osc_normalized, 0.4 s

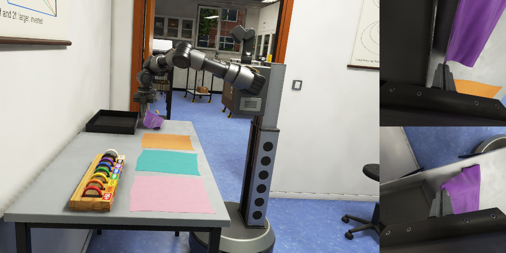R 614 -148 83, -2 0 -100, -100 5 2, 3. L 624 70 83, -2 0 -100, -100 5 2, 2. Base. Camera 546 1766 464, -11 -96 -25, -99 9 9

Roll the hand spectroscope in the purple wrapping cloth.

[0.079, -0.007, -0.083, -0.001, -0.023, 0.003, 0.93, 0.086, -0.006, -0.076, -0.005, -0.020, -0.001, 0.94, 0.000, 0.000, 0.000]
